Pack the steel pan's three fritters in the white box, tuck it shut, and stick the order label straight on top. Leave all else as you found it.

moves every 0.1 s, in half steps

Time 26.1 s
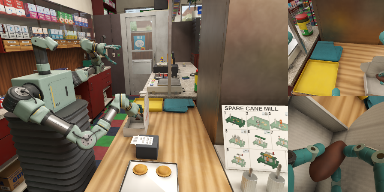C518 R489623511543567561590463478039t500471646i519511644m473516646e424619429 L447522578595530505518458411142t500582647i571459647m429459647e394553625

hold
R498498497
R497498495 L493498497
hold
hold
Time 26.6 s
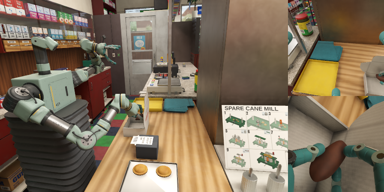C518 R488623511543567561590463478039t500471646i519511644m473517646e424619429 L447522577595530505518458411142t500582647i571459647m429459647e394553625

hold
hold
R498522501
R499544503
R500566507
R503572508
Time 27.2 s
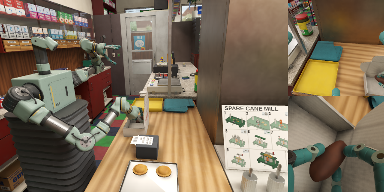C518 R489630511542567561590463478039t500471646i519511644m473517646e422621429 L447522577595530505518458411142t500582647i571459647m429459647e394553625

R504570509
R504564507
R503552505
R502540503t500505498m505495498
R501524502t500502500m502498500
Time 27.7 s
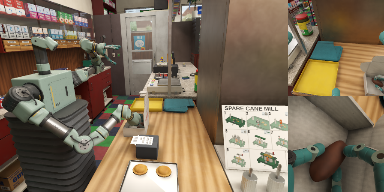C518 R490641513542567561590463478039t500471646i519511644m473517646e418626431 L447522577595530505518458411142t500582647i571459647m429459647e394553625

R498512501t500499500i501500500m499500500
Rt500498500i502501500m498501500
Rt500497499i504502500m497501499
Rt500496500i504503501m496502500
Rt500496500i508505502
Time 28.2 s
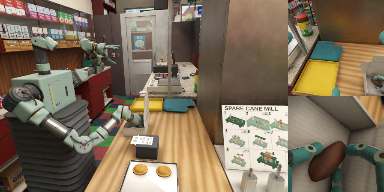C518 R490642513543567561590463478048t500467646i523513644m469519646e417626431 L447522577595530505518458411142t500582647i571459647m429459647e394553625

Ri508505502m498500500
Rt500498500m500499500
Ri504502501m500499500
hold
Rt500499501
Ri501501500
Rt500498501
hold
R496486498
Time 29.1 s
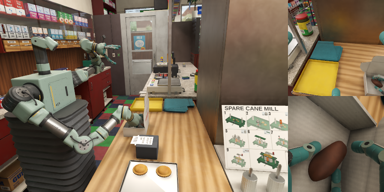C518 R490642513543567561590463478056t500464647i531518646m468519646e417626431 L447522577595530505518458411142t500582647i571459647m429459647e394553625

R494462494
R491430487
R484402472498500501500t500500499
R473396451496500500500t500492499i508504500m493504500
R460406423492502503500t500484499i515508500m485508500
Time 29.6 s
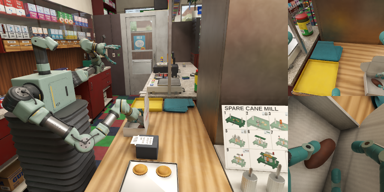C518 R488629510542568560590463478060t500461646i533519646m467519646e421622428 L447522578595530505518458411142t500582647i571459647m429459647e394553625

R450428399489502505500t500485500
R443448382488502508500
R439464372487500509500e500470388
R440474370485500510500m499501500e492468384
R441482367485500510500e484464382
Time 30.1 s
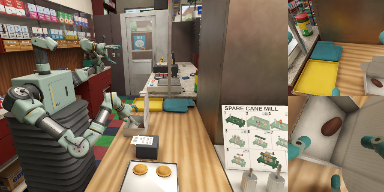C518 R478619488540574554591465480090t500447646i546526646m454526646e423616408 L447522577595530505518458411142t500582647i571459647m429459647e394553625

R445486366482500509500e480458380
R449490364482502509500e473454380
R452496362481502512500e468450383
R456498362480502513500e461448387
R460502360478502514500e455446393
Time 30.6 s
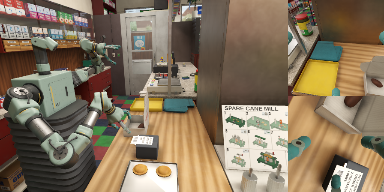C518 R468617460536582544593469482090t500447646i546526646m454527646e417607384 L447522577595530505518458411142t500582647i571459647m429459647e395553625

R464502359477502512500e451446401
R467504360477502512500e448448408
R471504359475502513500e446450416
R474506360475502513500e447450425
R477506360475502513500e447452432
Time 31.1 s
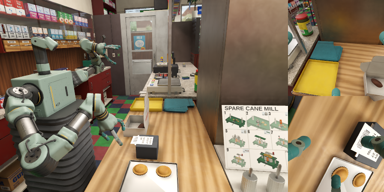C518 R461618432529591530596474486090t500447646i546526646m454527646e406597366 L447522577595530505518458411142t500582647i571459647m429459647e394553625

R479506359475502513500e447454439
R479504359474502515500e448456445
R480504358474502515500e450458451
R479504359474504515500e450460456
R480504361475504513500e455464463
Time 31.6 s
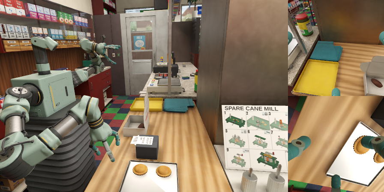C518 R457619403520597513597481488090t500447646i546526646m454527646e396589354 L447522577595530505518458411142t500582647i571459647m429459647e394553625

R480504361475504513500e454468465
R479504359475502513500e457472470
R479508364475502513500e460480475
R481516370475502513500e464488481
R483524388479502511500e471500488
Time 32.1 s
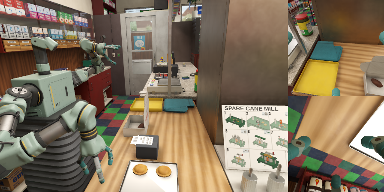C518 R453621375511599496599488489090t500447646i546526646m454527646e387584348 L447522577595530505518458411142t500582647i571459647m429459647e395553625

R486528407482502509500
R489524435487502506500
R492516462
hold
hold
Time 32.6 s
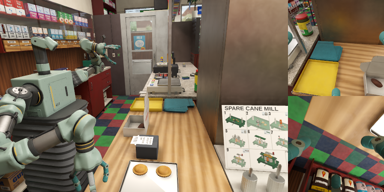C518 R451625362507599488599492489090t500447646i546526646m454527646e383585347 L447522577595530505518458411142t500582647i571459647m429459647e394553625

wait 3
R498500501
R499500503
hold
R499500503
hold
hold
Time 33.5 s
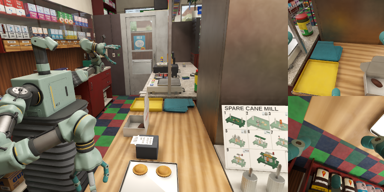C518 R452625362507599488599492489090t500447646i546526646m454527646e384585347 L447522577595530505518458411142t500582647i571459647m429459647e394553625

B500501505
B501503517
B501506534
B502508550
B502510562
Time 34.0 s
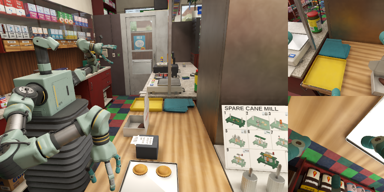C518 R465625376508599489600492500090t500447646i546526646m454527646e396585353 L437522589594530516528458413142t500582647i571459647m429459647e383553630

B502511568
B502512568
B502511563
B502509551
R499500498 B502506535
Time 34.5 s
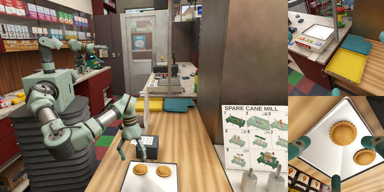C518 R488625409510599490597492521090t500447646i546526646m454527646e426585371 L415522611589530535545458421142t500582647i571459647m429459647e352553639

B501502517
hold
hold
hold
hold
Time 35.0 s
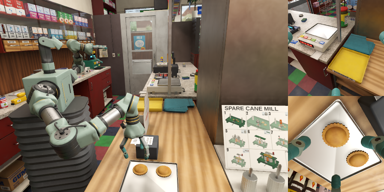C518 R489625411510599491597492523090t500447646i546526646m454527646e430585374 L413522612588530537547458422142t500582647i571459647m429459647e347553639

hold
hold
hold
R501518494
R507536488
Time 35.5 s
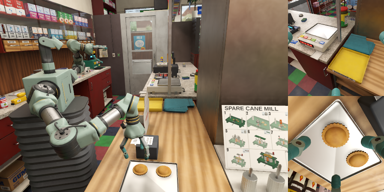C518 R490626410510599491597492523090t500447646i546526646m454527646e430585374 L413522612588530537547458422142t500582647i571459647m429459647e348553639

R511554484
R514562481
R516566480
R516566480
R515558483
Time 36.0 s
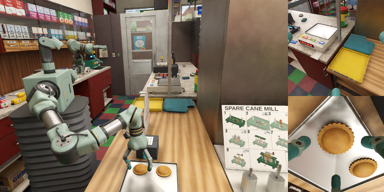C518 R493639407510599491597492523090t500447646i546526646m454527646e428592376 L413522612588530537547458422142t500582647i571459647m429459647e348553639

R514550484
R510538486e496530512
R508530490
R504520495
Rt500505500i496498500m504498500
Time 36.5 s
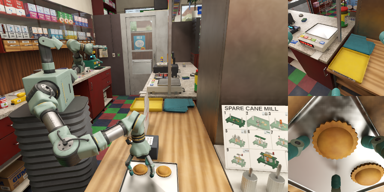C518 R495644405510599491597492522091t500445646i546526646m454527646e428597378 L413522612588530537547458422142t500582647i571459647m429459647e347553639

R500514496t500513500i489494500m511494500
Rt500513501
Rt500513501i489494501m510494500
Rt500512500i490494500m510494500
Rt500503500i498498500m502499500
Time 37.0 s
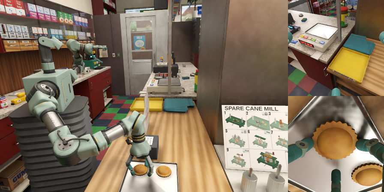C518 R495644405509599491597493523069t500452647i537522647m468519647e428597378 L413522612588530537547458422142t500582647i571459647m429459647e347553639

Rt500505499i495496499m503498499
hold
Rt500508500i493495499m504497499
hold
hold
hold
